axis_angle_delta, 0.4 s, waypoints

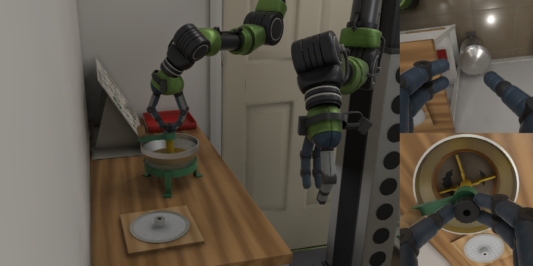R 585 105 179, -1 0 -100, -92 39 1, 21, tips 0 -20 145, 12 17 146, -12 18 146. L 388 610 208, 0 0 -100, 17 98 0, 39, tips 0 29 146, 12 -28 147, -12 -27 147. Base. Camera 737 1267 569, -19 -92 -34, -98 20 -1

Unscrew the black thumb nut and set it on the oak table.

right position: -0.1 0.1 0.2; rotation: 0.01 -0.02 1.00 44.8; gripper: 0.6; thumb: 0.0 0.3 0.0; index: 0.0 -0.2 -0.1; middle: 0.0 -0.2 -0.1
left position: 0.0 -0.1 0.0; rotation: -0.79 0.60 0.08 0.1; gripper: 3.9; thumb: 0.0 0.0 0.0; index: 0.0 0.0 0.0; middle: 0.0 0.0 0.0
base: 0.0 -0.1 0.0
